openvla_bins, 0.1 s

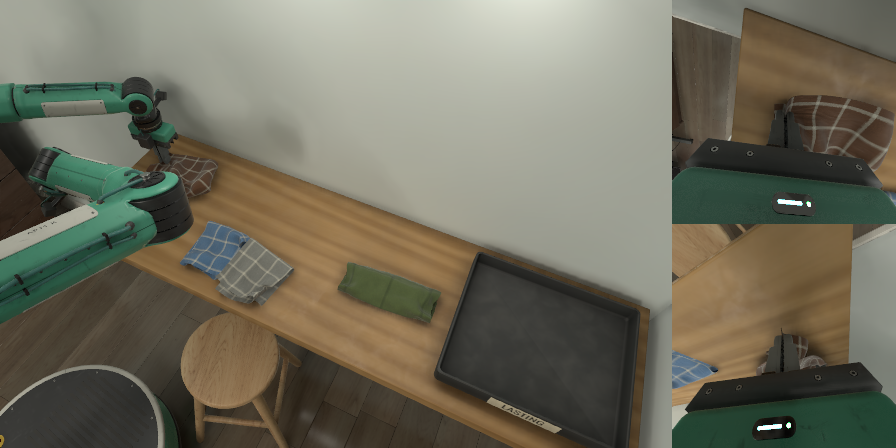R -528 -52 1144, 27 30 92, -76 -52 39, 2. L -473 -181 1270, 1 59 80, 94 27 -21, 2. Base. Camera 927, 0 -60 -80

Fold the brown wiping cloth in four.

128 128 128 128 128 128 11 128 128 128 128 128 128 0 128 128 128
